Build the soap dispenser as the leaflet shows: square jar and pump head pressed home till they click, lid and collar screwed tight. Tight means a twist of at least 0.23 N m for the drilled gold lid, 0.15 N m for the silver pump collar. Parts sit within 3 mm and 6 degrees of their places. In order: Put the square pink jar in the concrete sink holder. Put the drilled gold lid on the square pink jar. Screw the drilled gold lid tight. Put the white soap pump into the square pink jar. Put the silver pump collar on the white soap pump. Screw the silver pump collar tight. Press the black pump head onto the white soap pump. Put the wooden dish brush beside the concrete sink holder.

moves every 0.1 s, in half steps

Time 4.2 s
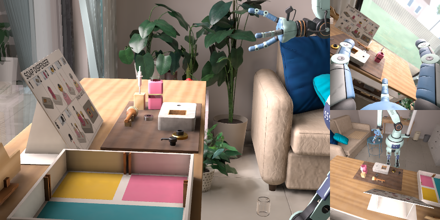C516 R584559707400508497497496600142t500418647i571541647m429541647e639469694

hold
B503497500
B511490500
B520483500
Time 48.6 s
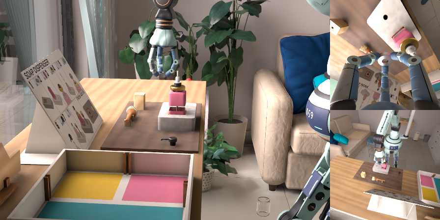C516 R502589676496600495525497403028t500478646i519511646m481511646e576485662

R561440456498446498500t500508497
R557450460498448500500
R551464465498450500500
R532490478498462498500
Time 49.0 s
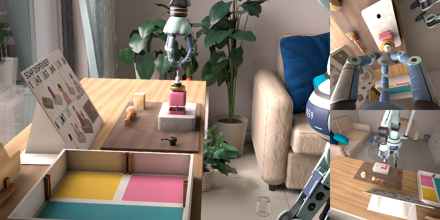C516 R514579668497600493559496419028t500478646i519511646m481511646e588473657

R511510491498476498500
R500516498
R498508500500496500500
R500502500
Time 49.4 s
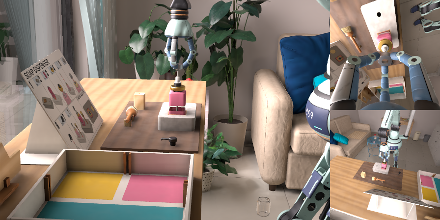C516 R514582667499600493565495425028t500478646i519511646m481511646e587473657

hold
hold
hold
hold
R500516500498500498500
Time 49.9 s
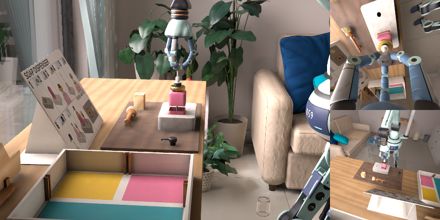C516 R514582667499600493565495424028t500478646i519511646m481511646e587473657

R500532500498500496500
R500540502
R500540500
R500534500500496500500
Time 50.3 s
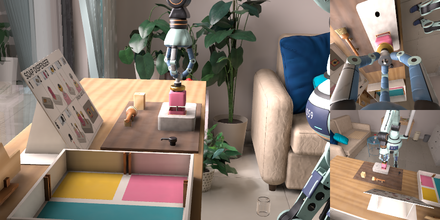C516 R514591667501600492565493425028t500478646i519511646m481511646e583477658

R500526500500488500500
R498518500500470500500
R500516500500456500500
R500514500500464500500
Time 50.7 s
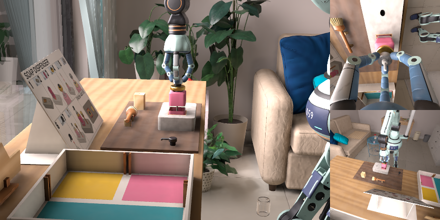C516 R514594667503600492579493439028t500478646i519511646m481511646e581479658

R500510500500484502500
R500506500500496502500
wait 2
Rt500504499i495496498m506497498
Rt500499500i500499500m501500500
Rt500498500i502501500m498501500
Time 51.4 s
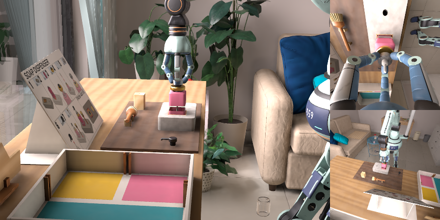C516 R514595667502600492584494446029t500478646i519512646m480511647e580480658

Rt500496500i503502500m496502500
Rt500494500i505503500m495503500
Ri505502500
Ri503501500
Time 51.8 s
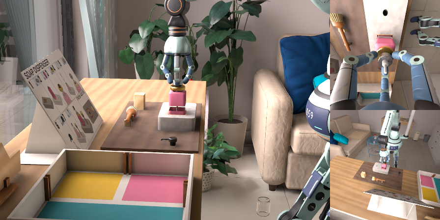C516 R514596667502600492584494445040t500472647i524514646m476514647e580480658

hold
R500500500504496500500
R500498498508490503500
R500498496510486505500
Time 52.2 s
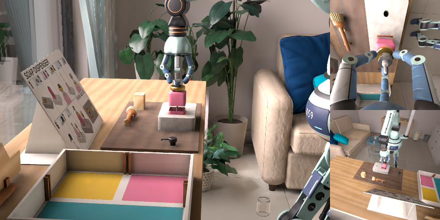C516 R514596667502600495585496448042t500471647i525515646m475514647e581479658

R500498498510486505500
R502498500508490503500
hold
hold
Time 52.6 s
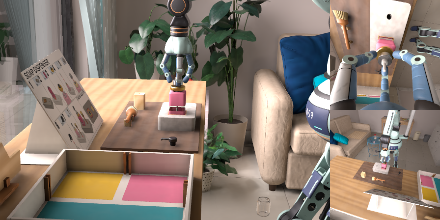C516 R514595667500600500589500455042t500471647i525515646m475514647e582478656

hold
Rt500505500i496498500m505497500
hold
Rt500505500i496498500m505497500
Rt500505500i496497500m505497500
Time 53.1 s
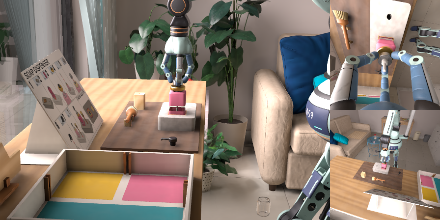C516 R514595667500600500589500454033t500476646i522513646m479512647e582478656

Rt500505500i496497500m505497499
Rt500499500i496497500m501500499
Rt500503498i497498498m505497497
Rt500507497i493496496m510495496
hold
hold
Ri493496497
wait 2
